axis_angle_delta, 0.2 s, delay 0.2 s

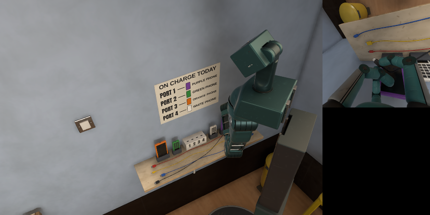R 216 -402 119, 7 -33 -94, 95 31 -4, 23, tips 0 29 106, 14 8 138, -12 7 137. Base. Camera -116 713 1285, 51 -57 -65, -81 -58 -12

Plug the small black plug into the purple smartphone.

position: 2.1 -0.7 3.4; rotation: -0.11 -0.91 -0.41 23.0; gripper: 0.8; thumb: 0.0 0.0 0.0; index: -1.0 -0.6 -0.7; middle: 1.0 -0.6 -0.7
